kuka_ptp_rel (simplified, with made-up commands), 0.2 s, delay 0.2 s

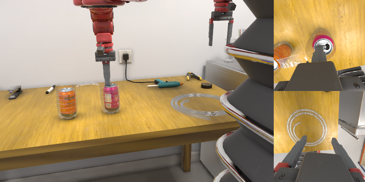R joints 52 34 -27 2 11 -36 15, 673 -269 276, 0 0 -100, -17 -99 0, 70. L joints 49 31 -28 -2 2 -28 -5, 671 250 132, 0 0 -100, -18 -98 0, 0. Torso joints 699. Camera -276 307 391, 94 -18 -30, -20 -98 -3

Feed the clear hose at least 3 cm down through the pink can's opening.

R: PTP_REL {A1 -0.19, A2 0.01, A3 0.11, A4 -0.05, A5 0.00, A6 0.03, A7 -0.05}
L: PTP_REL {A1 0.52, A2 0.20, A3 -0.15, A4 0.48, A5 0.52, A6 -0.75, A7 -0.13}
